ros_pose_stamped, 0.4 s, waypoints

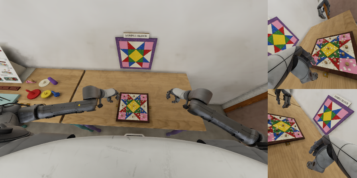R 438 -273 934, 0 0 -100, 83 56 0, 27, tips 15 29 134, 26 72 136, 7 73 135, -11 43 71. L 435 171 904, 0 -2 -100, -66 75 -1, 27, tips 15 -29 135, 26 -72 136, 7 -72 135, -11 -44 71. Base. Head 2 57. Camera 123 2 1558, 54 2 -84, 4 -100 0
right_pose: {position: {x: 0.4385, y: -0.2726, z: 0.9342}, orientation: {x: -0.470, y: -0.883, z: -0.001, w: 0.002}}
right_gripper: {position: 0.0271}
right_thumb: {thumb_x: 0.0150, thumb_y: 0.0291, thumb_z: 0.1341}
right_index: {index_x: 0.0259, index_y: 0.0722, index_z: 0.1356}
right_middle: {middle_x: 0.0066, middle_y: 0.0727, middle_z: 0.1354}
right_ring: {ring_x: -0.0111, ring_y: 0.0435, ring_z: 0.0708}
left_pose: {position: {x: 0.4352, y: 0.1714, z: 0.9040}, orientation: {x: 0.352, y: -0.936, z: 0.007, w: 0.005}}
left_gripper: {position: 0.0273}
left_thumb: {thumb_x: 0.0149, thumb_y: -0.0287, thumb_z: 0.1345}
left_index: {index_x: 0.0256, index_y: -0.0724, index_z: 0.1359}
left_middle: {middle_x: 0.0067, middle_y: -0.0721, middle_z: 0.1354}
left_ring: {ring_x: -0.0107, ring_y: -0.0436, ring_z: 0.0711}
base: {forward: 0.0000, left: 0.0000, turn_left: 0.000}
head: {pan: 0.036, tilt: 0.996}

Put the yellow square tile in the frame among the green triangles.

right_pose: {position: {x: 0.4385, y: -0.2726, z: 0.9345}, orientation: {x: -0.470, y: -0.883, z: -0.001, w: 0.002}}
right_gripper: {position: 0.0276}
right_thumb: {thumb_x: 0.0154, thumb_y: 0.0292, thumb_z: 0.1341}
right_middle: {middle_x: 0.0066, middle_y: 0.0727, middle_z: 0.1353}
right_ring: {ring_x: -0.0111, ring_y: 0.0435, ring_z: 0.0709}
left_pose: {position: {x: 0.4435, y: 0.2689, z: 0.9303}, orientation: {x: 0.411, y: -0.911, z: 0.005, w: 0.004}}
left_gripper: {position: 0.0277}
left_thumb: {thumb_x: 0.0153, thumb_y: -0.0283, thumb_z: 0.1345}
left_index: {index_x: 0.0256, index_y: -0.0720, index_z: 0.1360}
left_middle: {middle_x: 0.0067, middle_y: -0.0720, middle_z: 0.1354}
left_ring: {ring_x: -0.0107, ring_y: -0.0439, ring_z: 0.0709}
head: {pan: 0.034, tilt: 0.995}
